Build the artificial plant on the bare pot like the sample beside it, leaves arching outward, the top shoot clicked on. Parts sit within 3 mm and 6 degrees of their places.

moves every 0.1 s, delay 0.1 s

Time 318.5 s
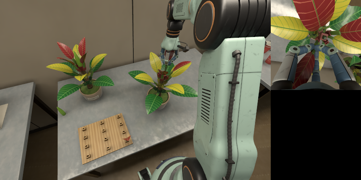C552 R542614382500599483401498488004t500487646i503501644m488507646e542526311 E480553

R499502501
R499502501
hold
R500501499
R500501499
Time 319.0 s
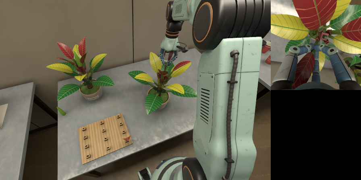C552 R541615383500599483401498488004t500487646i503501644m488507646e542526311 E480553

hold
hold
R500503498502505498500
R499506496503510497500
R498507494504511497500
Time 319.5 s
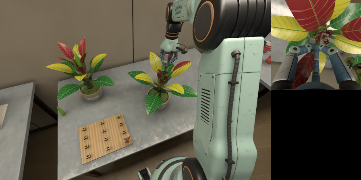C552 R541617382501599486400501496004t500487646i503501644m488507646e542525310 E480553

R499507495504511497500
R499507496503509498500
R500507497502507500500
R500505499
Rt500505498i497499499m504495498
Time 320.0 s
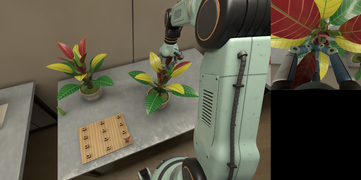C552 R541620380502600490401503510004t500487646i503501644m489508646e541523307 E480553

R500501500t500502499i499500499m501498499
Rt500499500i501501500m499500500
Rt500497500i503502500m497501500
Rt500496500i504502500m496502500
hold
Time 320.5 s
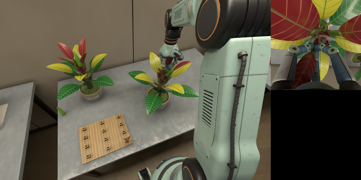C552 R541620380502599490401503510009t500484646i505502644m487509646e541523307 E480553

Rt500498500
Rt500501500i506504501m499500500
Rt500500501i507505502
Ri507505502
Rt500499500
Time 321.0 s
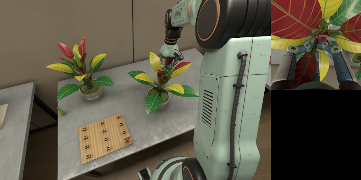C552 R541620380502599490401503510017t500483647i513507645m485510646e541523307 E480553

hold
hold
hold
R496492494
R492483488
R487473482
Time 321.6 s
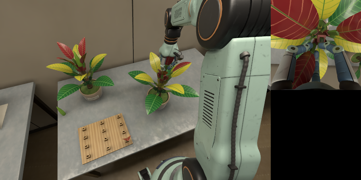C552 R539617377502600490401503510019t500482646i515508646m485510646e541521304 E480553

R482466480500498500500
R474457482500494500500
R468454483500489500500
R462469478499480500500
R457487470498470500500
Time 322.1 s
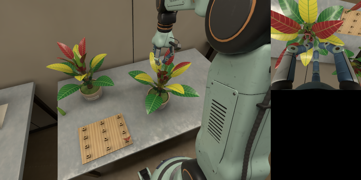C552 R525597367504600491400503492019t500482646i515508646m485510646e537513290 E480553

R459510466498464500500
R465528464497463500500
R471538465496465501500
R473542466495465502500
R474545467495466502500
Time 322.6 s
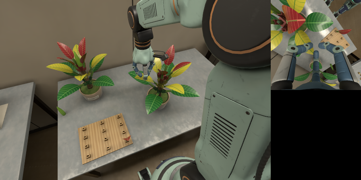C552 R506611348510599490427500431019t500482646i515508646m485510646e532511283 E480553

R475546467495467503500
R476546468494468504500
R476548469494469504500
R477549470494470505500
R478550469493470506500
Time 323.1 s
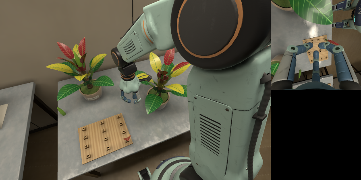C552 R493637330511598486480488403019t500482646i515508646m485510646e522515289 E480553

R479549470493471507500
R479551470494471507500
R481552472494474506500
R485550475495479506500
R492544481497487504500
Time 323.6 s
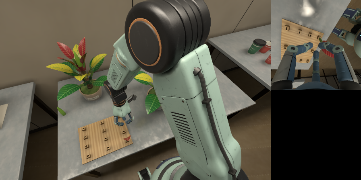C552 R483664315509597479531477408019t500482646i515508646m485510646e507527299 E480553

R498538486499493502500
R501526493
R502517496500500501500
R501507499
R500502500
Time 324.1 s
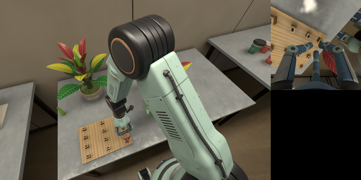C552 R482677310509597479537477410019t500482646i515508646m485510646e500536303 E480553

hold
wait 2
R503509492501500500500
R506518484
R507518482501500499500
R505513486t500505500i497498500m503497500
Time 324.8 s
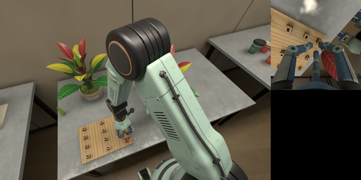C552 R484682306509598480537478410019t500482646i515508646m485510646e497538304 E480553

R503507491
R501503497i497498500m503497500
R501501499t500505500i500501500m500501500
R501501499t500505500i501501500m500501500
R500500499
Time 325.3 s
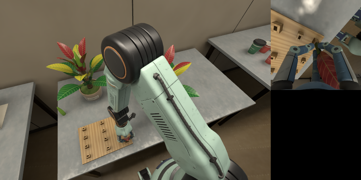C552 R485685303509598480537478410012t500488647i514507646m486507647e496540304 E480553

R500499499t500505500
Rt500505500
Rt500500499i498499499m502499499
Rt500502498i494497497m506496497
Rt500505496i489494495m511494495
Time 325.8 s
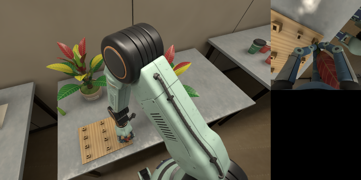C552 R485685303509598480537478410009t500494646i514508646m486508646e496539304 E480553

Rt500507496i488494494m512493494
R500498500
R500487500m511495494
R501474500501503500500
R505463504503517497500
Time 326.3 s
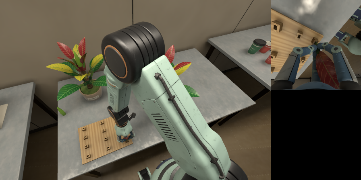C552 R485681303509598480536478409005t500495645i512505645m488505646e499534301 E480553

R508458509505532495500
R510456512506541494500
R511455513506545493500
R512457514506546493500
R513458515506548494500
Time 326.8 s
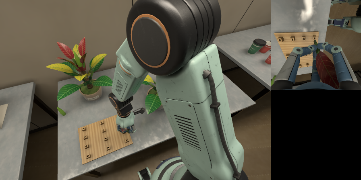C552 R490658308507599485470488405004t500495645i512505645m489505645e516517289 E480553

R516459517506549494500
R519461519505549494500
R521465520504548495500
R524468521504548495500
R527472522504547495500
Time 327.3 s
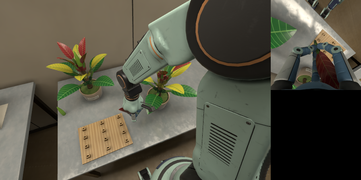C552 R500637318505599490406501466004t500495645i512505645m489505645e531509278 E480553

R528475523504546496500
R524480520503538497500
R520484517502531497500
R515489512502522497500
R509494507501513498500
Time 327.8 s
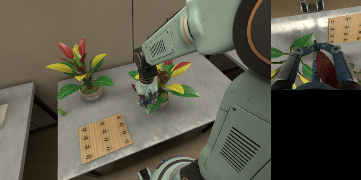C552 R513625329504600492407507537004t500495645i512505645m489505645e537507273 E480553

R503497503
R501499501500502500500
hold
hold
hold
